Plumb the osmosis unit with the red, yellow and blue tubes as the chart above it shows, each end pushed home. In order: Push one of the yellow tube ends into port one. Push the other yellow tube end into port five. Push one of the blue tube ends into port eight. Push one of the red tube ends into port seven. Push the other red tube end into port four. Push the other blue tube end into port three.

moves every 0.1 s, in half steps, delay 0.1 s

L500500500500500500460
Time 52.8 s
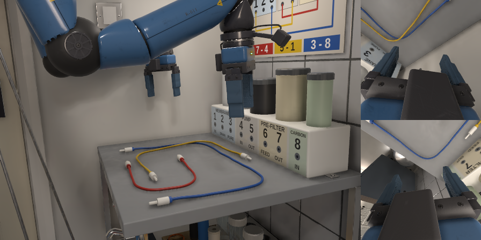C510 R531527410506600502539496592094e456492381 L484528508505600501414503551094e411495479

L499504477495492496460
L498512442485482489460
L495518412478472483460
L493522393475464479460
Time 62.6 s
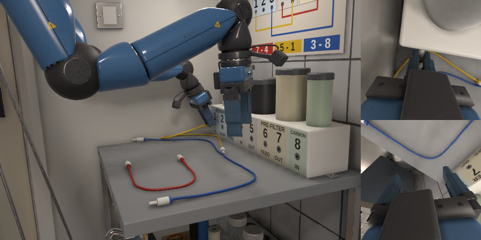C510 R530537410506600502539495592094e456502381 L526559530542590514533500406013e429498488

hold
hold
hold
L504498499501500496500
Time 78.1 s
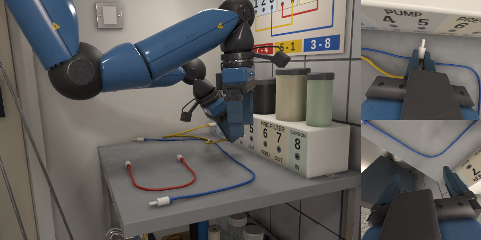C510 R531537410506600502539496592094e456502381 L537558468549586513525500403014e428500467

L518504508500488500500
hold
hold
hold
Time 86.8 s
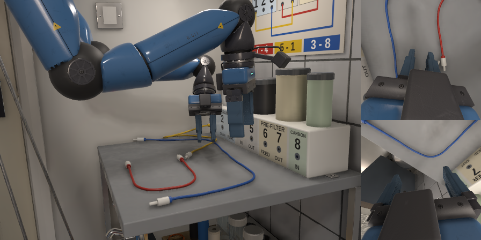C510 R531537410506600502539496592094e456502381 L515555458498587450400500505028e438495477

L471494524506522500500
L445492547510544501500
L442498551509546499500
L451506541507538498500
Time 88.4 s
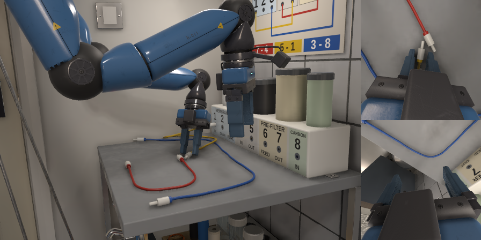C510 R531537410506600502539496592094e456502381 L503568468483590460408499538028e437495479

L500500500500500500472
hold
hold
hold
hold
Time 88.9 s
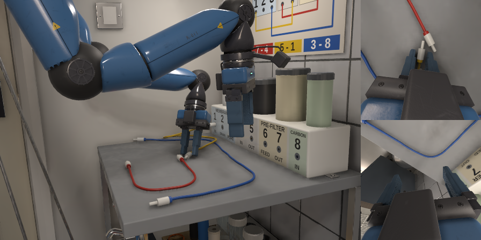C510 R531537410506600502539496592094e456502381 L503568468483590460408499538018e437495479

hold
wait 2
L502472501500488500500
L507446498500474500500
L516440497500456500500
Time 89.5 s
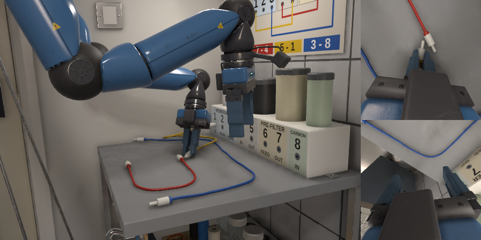C510 R531537410506600502539496592094e456502381 L503566469484590459406499535013e435496479

L522446497500440500500
L527458496498432499500
L531470495498426499500
L533480496500424500500
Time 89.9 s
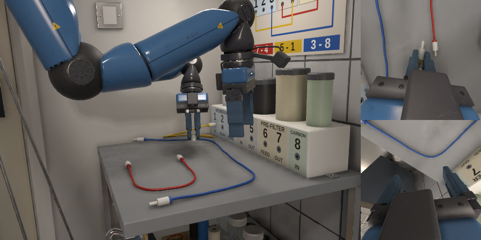C510 R531537410506600502539496592094e456502381 L507555468502590456400500494013e428500478

L533486496500424500500
L535490495501424498500
L535494496501424498500
L533498496500424500500
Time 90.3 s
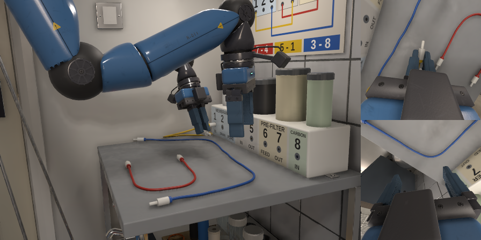C510 R531537410506600502539496592094e456502381 L515551467526590465420500440013e421503475

L534500498500424500500
L534506498500424500500
L537510497500424500500
L542514499500426500500
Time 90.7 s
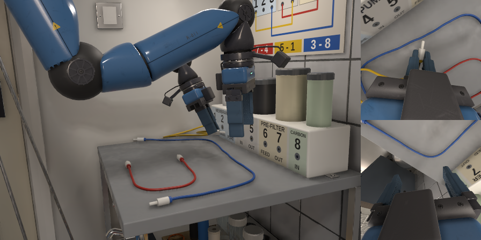C510 R531537410506600502539496592094e456502381 L523552466541590485466500406013e419504472

L549518505500428500500
L551522510500440500500
L553522513503454499500
L544518512500470500500
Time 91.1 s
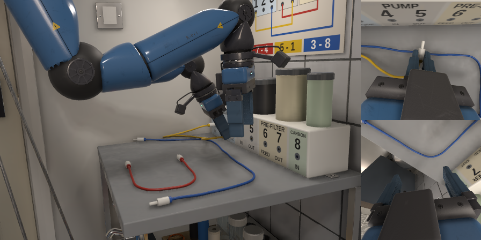C510 R531537410506600502539496592094e456502381 L533556467543590508517500402013e428500468

L532514510500482500500
L517506507
L504500501500498500500
hold
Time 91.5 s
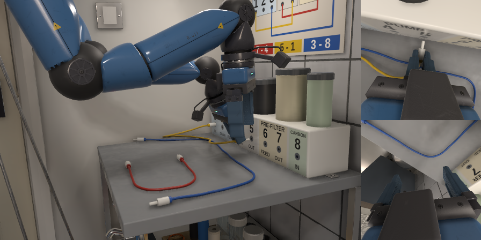C510 R531537410506600502539496592094e456502381 L541559469541590515533501405013e437495467

hold
hold
hold
hold
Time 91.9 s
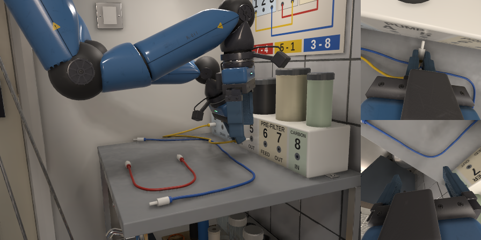C510 R531537410506600502539496592094e456502381 L541559469541590515533501406013e438495467

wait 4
L502498501
L507498504499498497500
L509498505
L510498503
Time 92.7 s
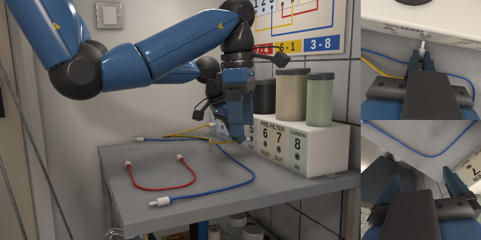C510 R531537410506600502539496592094e456502381 L541559470542590515533500406013e438495467

L511498504
L511498504
L510498503
L511500504
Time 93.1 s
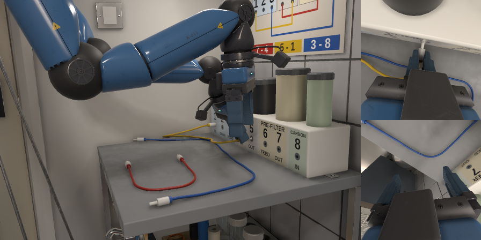C510 R531537410506600502539496592094e456502381 L544559471541590515534500406013e441493467

L515500505
L515500505
L515500505
L517500506
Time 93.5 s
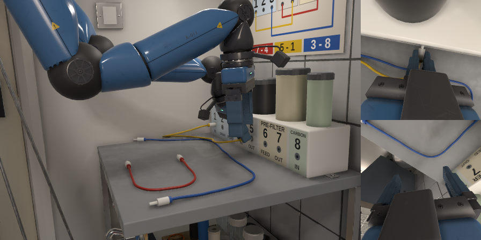C510 R531537410506600502539495592094e456502381 L545559471541590515534500406013e443491467

L520500509
L524500510
L524500510
L504502501500500500500
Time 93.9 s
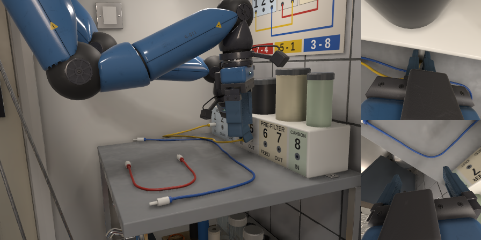C510 R530537410506600502539495592094e456502381 L546559471540590514533500406013e445490467

L504502501501500498500
hold
hold
hold
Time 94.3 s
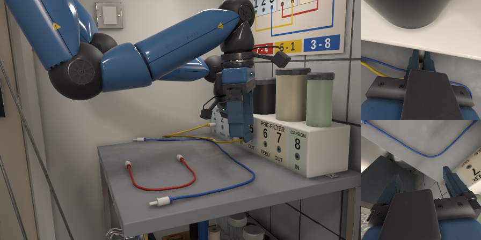C510 R531537410506600502539496592094e456502381 L546559471540590514534500406013e444490467

hold
L502500501501500496500
L498500499
hold
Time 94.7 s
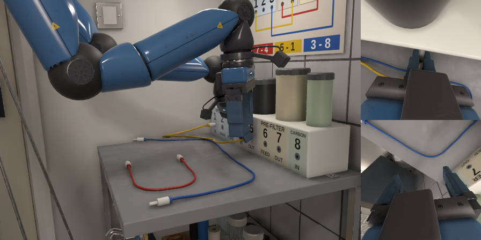C510 R531537410506600502539496592094e456502381 L546559471542590515533500406013e443491467

L498498499500500500500
hold
hold
R500500500500500500460 L498498499500500500513
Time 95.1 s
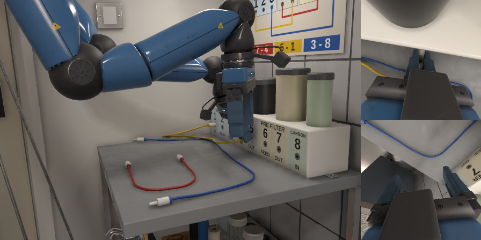C510 R531537410506600502539496592094e456502381 L546559471542590515533500406013e444491467

R498500499500500500460
R498498499500500500460
R498498499500500500460
R500498500500500500460
R500500500500500500472
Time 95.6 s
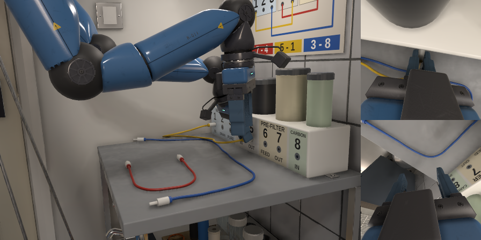C510 R531537410506600502539496592054e456502381 L546559471541590515533500406013e443491467

hold
hold
R494500498501498496500 L496496501
R470510488503488484500 L475474505
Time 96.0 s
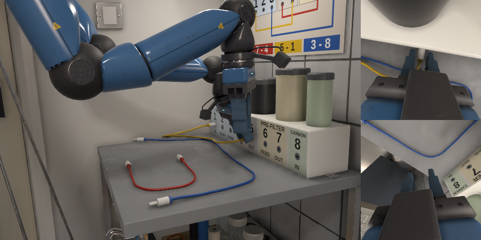C510 R531537410506600502539495592033e455503380 L546559471542590515533500406026e443491467

R444522478505476472500 L450450511
R419528465508466469500 L418446520501500498500
R402530460509460473500 L392452528503498499500
R394534457504458493500 L381462535503498499500
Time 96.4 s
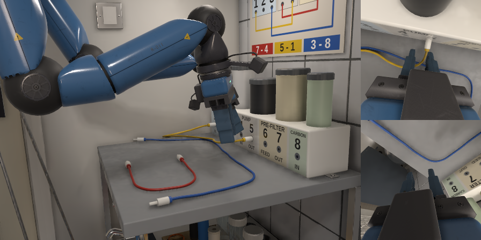C510 R520542405521597508522487597033e436508373 L536551474542590515533500406026e431499469

R398536459497460516500 L383470538
R411538463488466538500 L384480540502500501500
R424538469480472550500 L384484540502498501500
R444536478479478546500 L382486540503498499500
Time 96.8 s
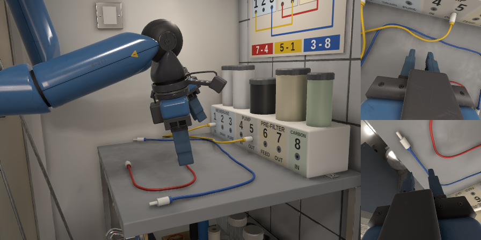C510 R496550396505599511492490599033e419508367 L507543483543589516534501406026e400508471

R461532483483484532500 L380486539
R478518489491492516500 L378486539
L378486539502498501500
R500498500 L383488538504498499500
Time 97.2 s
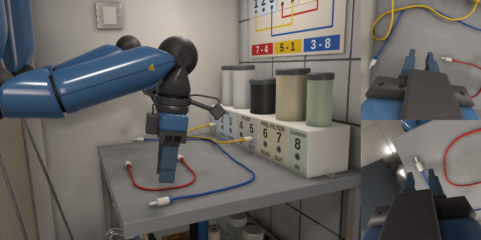C510 R489556393485599501483497599033e422508368 L484540490544588517534501406026e382508469

L392492537
L412494531
L436496522
L465498512
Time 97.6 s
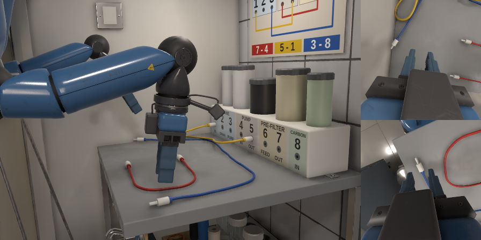C510 R489556393485599500483497599033e422508368 L461538498544588519535502406026e362503460

hold
hold
hold
hold
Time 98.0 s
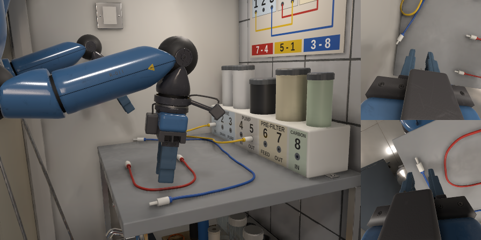C510 R489556393485599500483497599033e422508368 L456537499544588519535503406026e359502457

R498524499496500511500
R498548499493500523500
R499550502493500523500
R499542502494500519500
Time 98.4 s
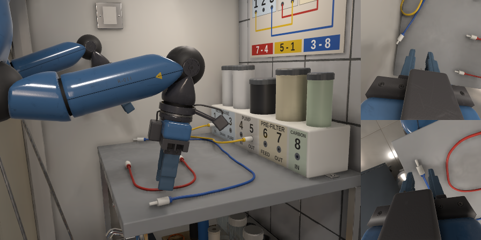C510 R488561393476597498484498599033e427508369 L456537499544588519535503406026e359502457

R500530500496500511500
R498518499498500506500
R498508499
hold
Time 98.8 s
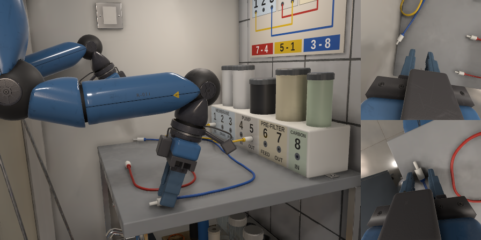C510 R489568393466594495484500599033e432508371 L457538500544588519535503406026e359502457

hold
R500502500500500500467
hold
hold
